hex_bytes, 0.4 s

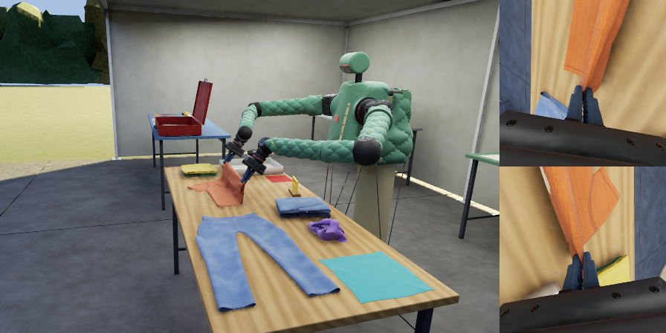R -127 525 2079, -52 84 -17, -80 -55 -25, 4. L -16 525 1713, -52 84 -17, 80 55 25, 4. Base. Camera 644, 1 25 97, 100 -3 0

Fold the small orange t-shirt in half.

7FF5AF87B7637E87F2F2B7FEA4687589E8057FEFFF800800800
